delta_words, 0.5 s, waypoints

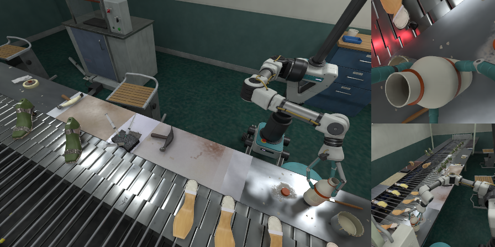R 622 747 316, 4 82 -57, -5 57 82, 68, tips 0 -39 198, 36 22 199, -34 21 199. Base. Camera 1631, 2 73 68, 100 -2 0

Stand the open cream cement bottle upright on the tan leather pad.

R left 41 up 103 away 32 cw 4 close 15t500525495i463480489m536479489 B500500500
